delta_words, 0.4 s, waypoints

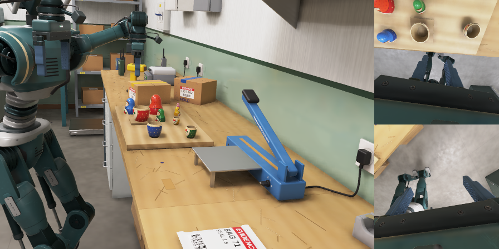R -339 151 967, 0 100 0, -17 0 -99, 110. L -191 236 1512, -1 100 0, 11 0 -99, 37. Base. Camera 1373, 2 28 96, 100 -5 0

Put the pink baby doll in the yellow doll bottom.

R right 0 L right 67 down 64 away 120 ccw 12 B500500500
